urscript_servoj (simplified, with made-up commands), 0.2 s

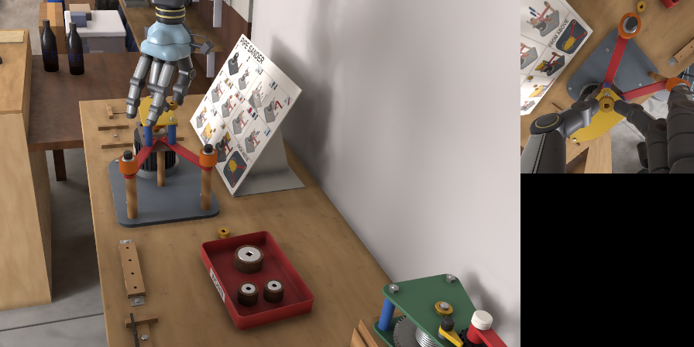R joints 47 32 51 108 -31 54 -164, 663 -84 1071, 0 0 -100, -100 -4 0, 20, tips 0 -24 176, 30 103 173, 0 19 178, -30 95 177. Torso joints 537. Camera -220 -833 1572, 75 43 -51, 53 -84 7
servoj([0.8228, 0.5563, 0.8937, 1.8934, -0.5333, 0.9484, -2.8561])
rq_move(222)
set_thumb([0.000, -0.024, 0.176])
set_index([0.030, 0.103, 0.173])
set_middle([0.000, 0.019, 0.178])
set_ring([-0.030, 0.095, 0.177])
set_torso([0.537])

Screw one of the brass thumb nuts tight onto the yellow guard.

servoj([0.8090, 0.5730, 0.8773, 1.9050, -0.5519, 0.9223, -2.8405])
rq_move(247)
set_thumb([0.000, -0.007, 0.169])
set_index([0.030, 0.108, 0.170])
set_middle([0.000, -0.005, 0.167])
set_ring([-0.030, 0.094, 0.177])
